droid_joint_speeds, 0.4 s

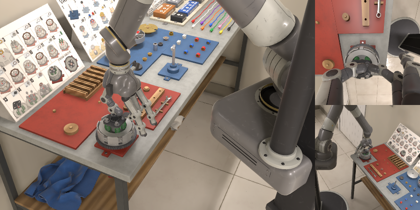R joints -63 38 -34 119 27 40 147, 443 260 110, 0 0 -100, -90 -43 0, 2, tips 0 -14 159, 30 96 176, 0 11 161, -30 95 176. Torso joints 872. Base. Camera -366 689 862, 65 -45 -61, -57 -82 1

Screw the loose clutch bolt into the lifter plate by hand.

[0.00, 0.00, 0.00, 0.00, 0.00, 0.00, 0.00, 0.92, 0.000, -0.012, 0.001, 0.000, 0.030, -0.016, 0.000, 0.013, 0.000, 0.000, 0.031, -0.016, 0.000, 0.000, 0.000, 0.000]
